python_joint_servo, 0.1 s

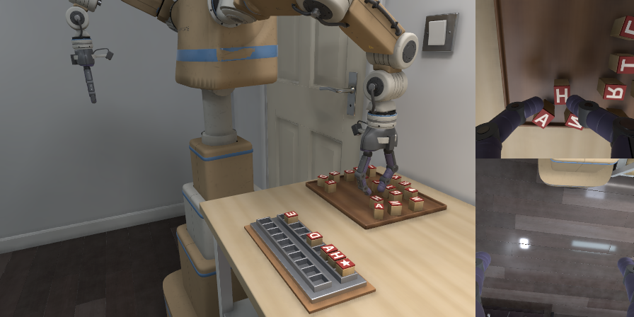R joints 121 8 -122 98 -59 26 88, 387 -129 251, 0 0 -100, 0 100 0, 126, tips 0 -74 146, 0 74 147. L joints 113 90 102 100 57 -5 80, -164 561 60, 1 0 -100, -100 3 -1, 23, tips 0 20 146, 0 -19 146. Torso joints 581. Base. Camera 411 1083 395, -38 -86 -33, -91 42 -5
right.servo_j([2.108, 0.148, -2.126, 1.715, -1.033, 0.455, 1.544])
right.gripper.move(0.126)
right.move_thumb(0.000, -0.074, 0.146)
right.move_index(0.000, 0.074, 0.147)
left.servo_j([1.966, 1.572, 1.773, 1.742, 0.998, -0.095, 1.394])
left.gripper.move(0.023)
left.move_thumb(0.000, 0.020, 0.146)
left.move_index(0.000, -0.019, 0.146)
torso.move(0.581)
base.move(0.000, 0.000, 0.000)

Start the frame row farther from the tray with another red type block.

right.servo_j([2.108, 0.146, -2.127, 1.712, -1.033, 0.456, 1.543])
left.servo_j([1.966, 1.594, 1.771, 1.711, 0.989, -0.085, 1.400])
